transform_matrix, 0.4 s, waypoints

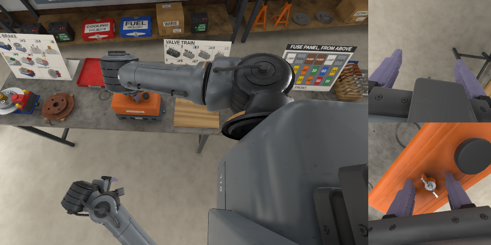R 497 -519 186, 1 0 -100, -84 54 -1, 54. L 463 -8 277, 0 0 -100, 0 -100 0, 94. Base. Head -85 68. Camera 165 -57 994, 3 -37 -93, -100 -9 0
right matrix: -0.538 -0.843 0.012 0.497 -0.843 0.538 -0.001 -0.519 -0.006 -0.011 -1.000 0.186; gripper: 0.054
left matrix: 1.000 0.000 0.000 0.463 0.000 -1.000 0.000 -0.008 0.000 0.000 -1.000 0.277; gripper: 0.094
base: 0.000 0.000 0.000
head: -1.484 1.186

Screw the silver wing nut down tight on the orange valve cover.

right matrix: -0.536 -0.844 0.012 0.497 -0.844 0.536 -0.001 -0.519 -0.006 -0.010 -1.000 0.245
